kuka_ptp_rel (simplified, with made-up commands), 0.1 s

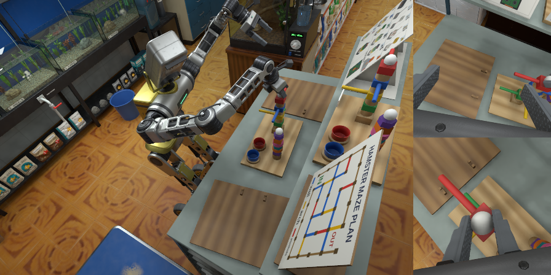R joints 107 -2 -77 55 -87 83 10, 544 103 268, 30 35 -89, 76 -65 0, 28. L joints 143 68 -91 108 -89 91 41, 432 319 408, 77 0 -64, 1 -100 0, 110. Torso joints 362. Base. Camera 647 -769 1010, -34 57 -75, 92 35 -16

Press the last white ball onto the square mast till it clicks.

R: GRIP(18.2)
